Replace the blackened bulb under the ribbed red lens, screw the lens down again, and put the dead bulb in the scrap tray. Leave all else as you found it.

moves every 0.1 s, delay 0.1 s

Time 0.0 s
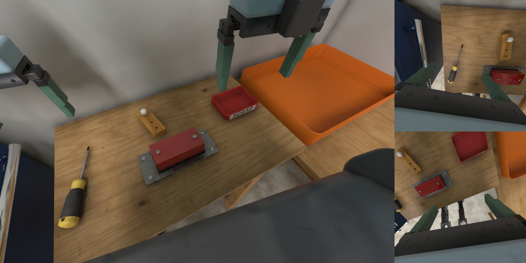C554 R527543309501600500596499529110e602504303 L427557297500600500595500530110e378516240

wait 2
L501501499500500499500
L503501498499499497500
L505502497498498496500
L507503496498498494500
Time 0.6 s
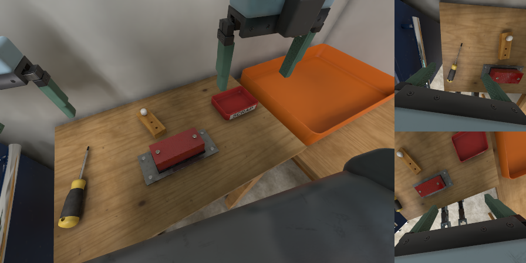C554 R527543309501600500596499529110e602504303 L428557296504600499595497532110e377516239

L510503495498498492500e497502496
L511503494497497490500e497501495
L513502493496496489500e497503496
L515502492495495487500e496504495
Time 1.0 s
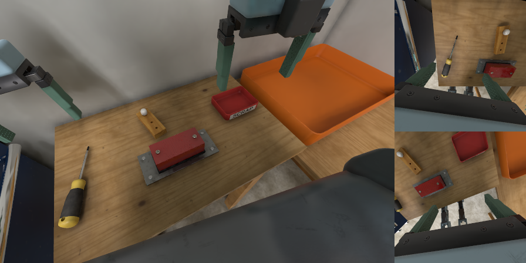C554 R527543309501600500596499529110e602504303 L433559294518598495592485536110e376518238

L517500492495494485500e495506494
L519499491494493484500e494508493
L520497491493492483500e494509493
L521494492492491481500e494508492
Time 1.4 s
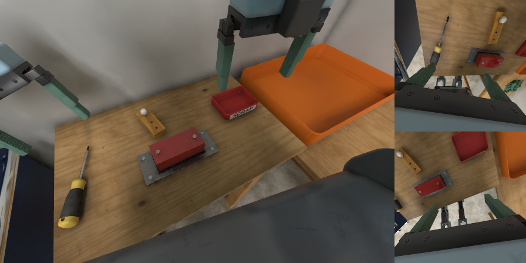C554 R527543309501600500596499529110e602504303 L441558290541590490582468548110e373521235

L521490493491489480500e493508490
L520487494490488479500e493508489
L519483496489487477500e493508488
L518480498488485476500e493508487
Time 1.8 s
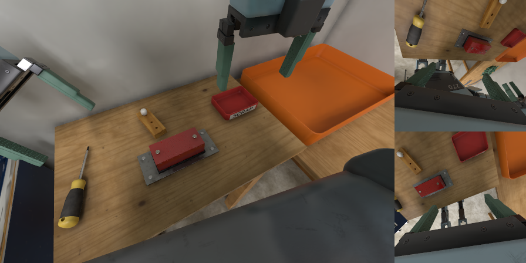C554 R527543309501600500596499529110e602504303 L450553288570571488559453566110e370524230

L515477501486484476500e493510487
L511474505485483476500e493512487
L506471510483482475500e494510487
L500470514482481474500e494509485
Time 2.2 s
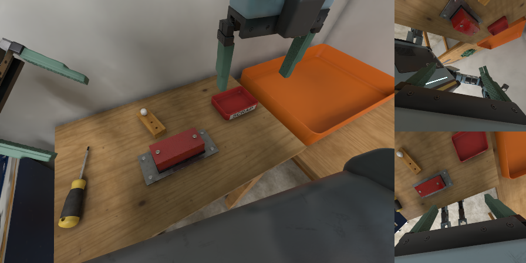C554 R527544309501600500596499529110e602504303 L455540291594534499516459590110e368528224

L494472518480479474500e494509483
L488472521479479474500e494510482
L481475525478479473500e495511482
L474479528476478473500e494511482
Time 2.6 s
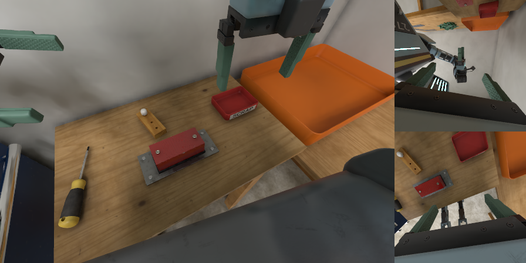C554 R527543309501600500596499529110e602504303 L450529299598502521479486597110e365532217

L467483531475477473500e495509481
L462486534476477474500e496506483
L460488537478476476500e498506488
L463489536483475482500e498502492
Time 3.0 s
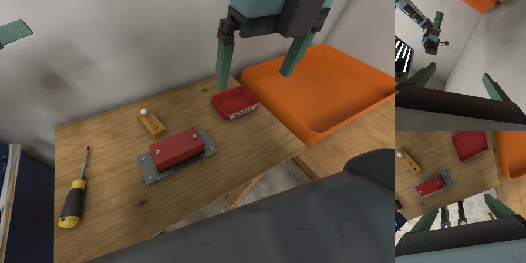C554 R527543309501600500596499529110e602504303 L434523314580481557451534580110e364535210

L470487533488476490500e500498497
L479484529492479496500e500496503
L484484525493481500500e502493507
L486484521494482503500e501492507
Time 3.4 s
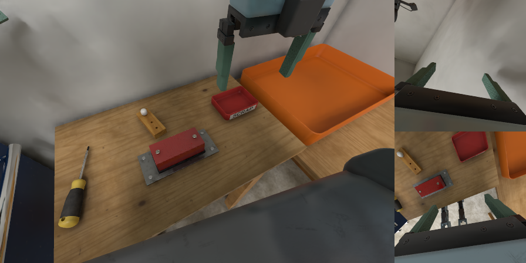C554 R527543309501600500596499529110e602504303 L423517327555485582433550554110e364533211

L488486516493483505500e502492508
L490489512492484506500
L490493508490485506500
L486494506490486507500e503491508
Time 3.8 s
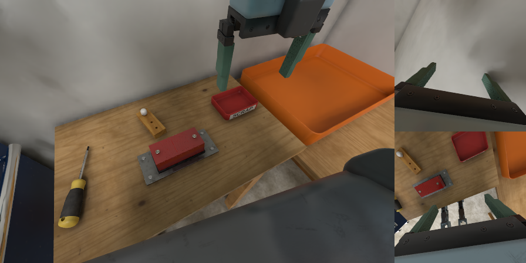C554 R527543309501600500596499529110e601504303 L419513332535500594419551530109e364529214

L484500504489487508500e502493506
L482509500487488509500e502494505
L481519496484489509500e501494501
L483527491481491509500e501495501
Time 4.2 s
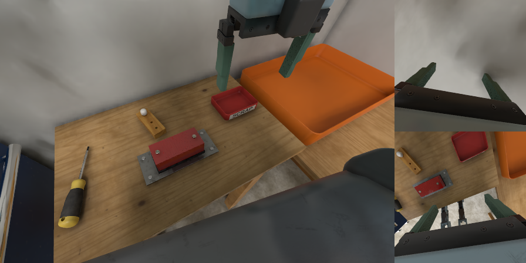C554 R527543309501600500596499529110e602504303 L413517331518524595411545505110e366526216

L486532485478493509500
L487535480477495509500
L487538475476497508500
L488538471475499507500
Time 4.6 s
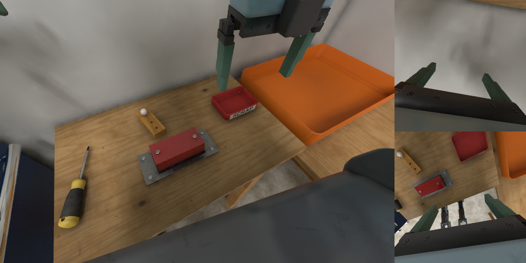C554 R527543309501600500596499529110e602504303 L408532323506556582406531485110e366524215

L491534468475501507500
L493529466476502506500e501493497
L494525465476503506500
L495521465478504505500
